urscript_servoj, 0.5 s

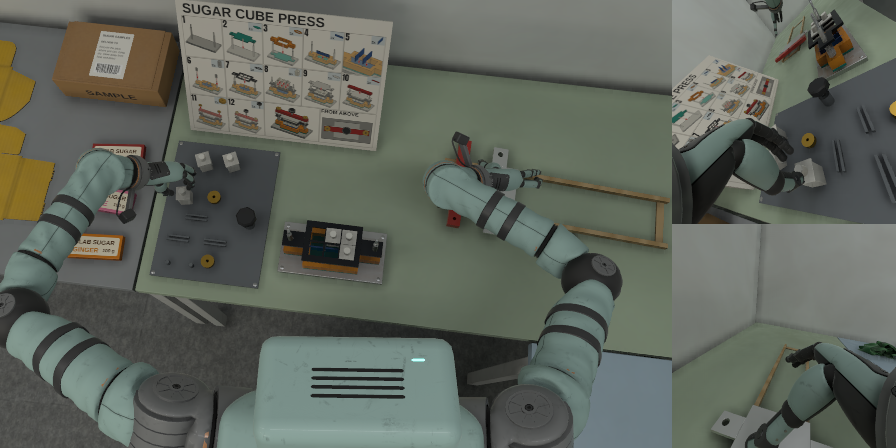R joints 59 44 -64 92 125 161 -88, 556 -305 119, 56 -30 -77, -27 -95 17, 81, tips 12 -17 100, 17 93 103, 3 96 102. L joints 42 73 -49 83 128 -59 -42, 502 362 76, 0 0 -100, -52 86 0, 24, tips 13 -21 105, 20 -58 106, 6 -58 106. Torso joints 262. Base. Camera 83 21 1234, 29 1 -96, 4 -100 0
servoj([1.0268, 0.7628, -1.1118, 1.6044, 2.1868, 2.8117, -1.5287]) # right
rq_move(0) # right
set_thumb([0.012, -0.017, 0.100]) # right
set_index([0.017, 0.093, 0.103]) # right
set_middle([0.003, 0.096, 0.102]) # right
servoj([0.7381, 1.2812, -0.8530, 1.4491, 2.2356, -1.0239, -0.7274]) # left
rq_move(178) # left
set_thumb([0.013, -0.021, 0.105]) # left
set_index([0.020, -0.058, 0.106]) # left
set_middle([0.006, -0.058, 0.106]) # left
set_torso([0.262])
set_base([0.000, 0.000, 0.0000])

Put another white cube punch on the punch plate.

set_index([0.017, 0.096, 0.101]) # right
servoj([0.7394, 1.2799, -0.8532, 1.4438, 2.2331, -1.0269, -0.7277]) # left
set_middle([0.006, -0.057, 0.105]) # left
set_base([0.000, 0.000, 0.0001])
